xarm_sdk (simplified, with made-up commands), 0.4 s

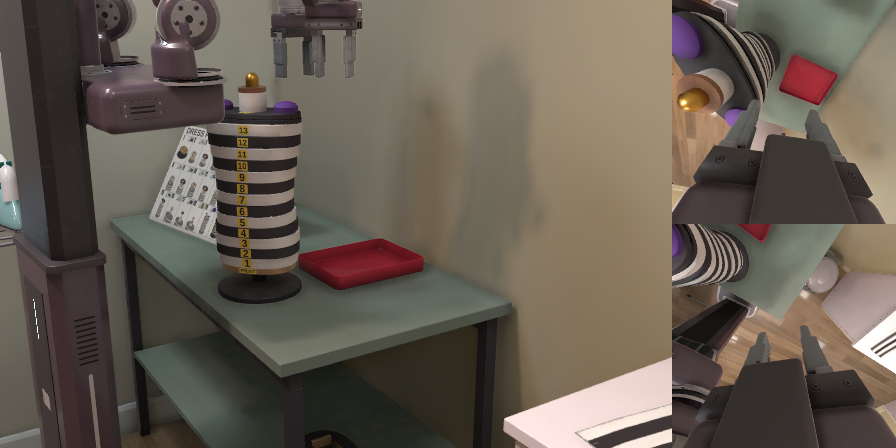R 301 -291 1226, 1 0 -100, 61 -79 0, 45. L 404 1 1198, -1 0 -100, 99 12 -1, 67. Base. Camera -551 -1479 1366, 56 78 -28, 81 -59 -1
right.set_servo_cartesian([301.1, -290.7, 1226.0, 179.8, -0.2, 37.9])
right.set_gripper_position(406)
left.set_servo_cartesian([403.8, 0.8, 1197.6, -179.4, 0.2, 96.8])
left.set_gripper_position(608)
base.move(0.0, 0.0, 0.0)

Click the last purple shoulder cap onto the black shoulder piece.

right.set_servo_cartesian([300.3, -289.9, 1226.3, 179.7, -0.2, 37.9])
left.set_servo_cartesian([415.3, 56.8, 1207.3, -179.7, -0.2, 96.8])
base.move(-0.1, 0.0, 0.0)
